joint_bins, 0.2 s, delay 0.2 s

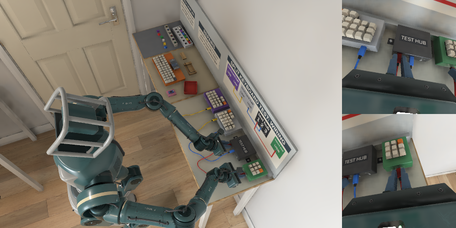R joints 92 29 -122 77 38 -34 -95, 687 -185 34, 77 5 -64, 7 -100 0, 12. L joints 87 -3 -118 55 48 -53 -89, 681 -16 35, 76 6 -65, 7 -100 0, 12. Torso joints 389. Base. Camera 253 -580 1406, 12 52 -85, 96 -28 -3

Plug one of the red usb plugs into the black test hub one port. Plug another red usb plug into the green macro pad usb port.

127 126 128 122 130 131 126 1 128 128 128 127 128 128 127 1 128 128 128 128
